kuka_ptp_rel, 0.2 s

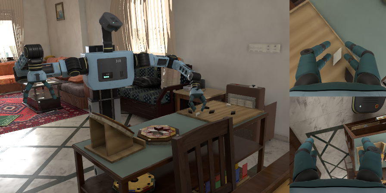R joints 129 98 -104 112 -85 115 106, 337 -463 1061, 0 0 -100, 0 100 0, 112, tips 19 -66 131, 19 66 131, -19 66 131, -19 -66 131. L joints 106 109 -122 114 -85 42 -118, 426 431 879, 54 -27 -80, -45 -89 0, 34, tips 19 25 131, 19 -25 132, -19 -25 131, -19 25 131. Torso joints 676. Base. Camera 1638 -563 1342, -86 44 -24, 46 88 -4

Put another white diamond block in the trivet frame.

L: PTP_REL {A1 -0.57, A2 -1.37, A3 -2.11, A4 -1.65, A5 1.51, A6 -2.44, A7 -2.46}
